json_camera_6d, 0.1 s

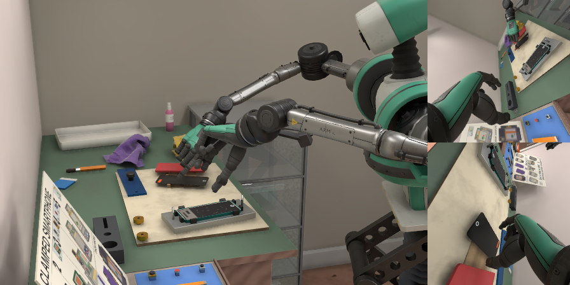R -88 80 1604, -57 76 32, -15 28 -95, 53, tips 15 0 124, 16 93 125, 6 44 75, -10 40 66, -21 39 60. L -8 65 1115, -50 82 28, 37 49 -79, 66, tips 15 -6 124, 24 -87 125, 7 -87 125, -10 -40 66, -22 -39 59. Base. Camera 599, 0 -96 -29
{"right": {"position": [-0.088, 0.080, 1.604], "rotation": [0.805, 0.592, 0.046, -0.152, 0.281, -0.948], "gripper": 0.053, "thumb": [0.015, 0.000, 0.124], "index": [0.016, 0.093, 0.125], "middle": [0.006, 0.044, 0.075], "ring": [-0.010, 0.040, 0.066], "little": [-0.021, 0.039, 0.060]}, "left": {"position": [-0.008, 0.065, 1.115], "rotation": [0.787, 0.292, 0.543, 0.366, 0.488, -0.792], "gripper": 0.066, "thumb": [0.015, -0.006, 0.124], "index": [0.024, -0.087, 0.125], "middle": [0.007, -0.087, 0.125], "ring": [-0.010, -0.040, 0.066], "little": [-0.022, -0.039, 0.059]}, "base": [0.000, 0.000, 0.000]}

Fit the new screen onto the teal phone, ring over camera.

{"right": {"position": [-0.088, 0.085, 1.605], "rotation": [0.805, 0.592, 0.046, -0.153, 0.281, -0.948], "gripper": 0.053, "thumb": [0.015, 0.000, 0.124], "index": [0.016, 0.093, 0.125], "middle": [0.006, 0.044, 0.075], "ring": [-0.010, 0.040, 0.067], "little": [-0.021, 0.038, 0.060]}, "left": {"position": [-0.009, 0.065, 1.115], "rotation": [0.787, 0.292, 0.543, 0.366, 0.488, -0.792], "gripper": 0.066, "thumb": [0.015, -0.006, 0.124], "index": [0.023, -0.087, 0.125], "middle": [0.006, -0.087, 0.126], "ring": [-0.010, -0.040, 0.066], "little": [-0.021, -0.039, 0.059]}, "base": [0.000, 0.000, 0.000]}
